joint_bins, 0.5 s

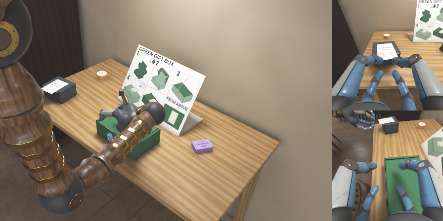R joints 11 3 -19 92 51 -83 58, 574 32 123, 6 78 -62, 64 -51 -58, 88, tips 0 -55 179, 55 0 179, 0 53 178, -54 0 178. L joints 87 -17 -19 92 71 -66 37, 510 497 83, 95 -3 -31, 20 -71 68, 41, tips 0 30 178, 31 0 179, 0 -31 179, -31 0 179. Torso joints 576. Base. Camera -106 -717 943, 65 47 -60, 62 -78 7

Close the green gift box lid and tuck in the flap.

130 127 130 130 128 124 126 149 128 128 128 128 128 128 128 130 128 128 128 128 125 132 120 123 129 138 130 54 128 128 128 128 128 128 128 128 128 128 128 128 128 128 128 128
